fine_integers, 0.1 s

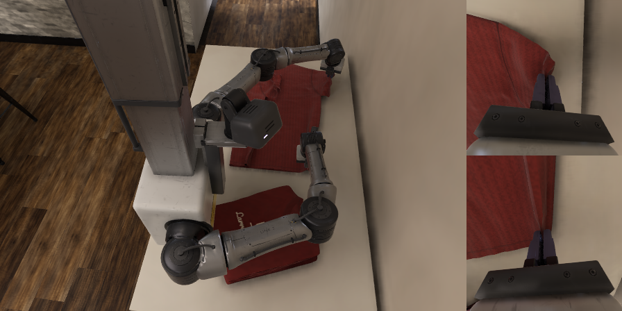R 426 252 843, 10 17 -98, 99 -6 9, 4. L 558 738 890, 17 30 -94, 93 -36 5, 4. Base. Camera 204 -475 1905, -6 57 -82, 100 7 -3
42621,25161,84288,-22324,-21130,-2988,371,55832,73799,88965,-24262,-16725,-4693,398,0,0,0

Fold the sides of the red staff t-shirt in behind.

41894,25267,85065,-22510,-21393,-3408,68,54138,74011,91239,-24050,-17451,-4725,564,4,8,3
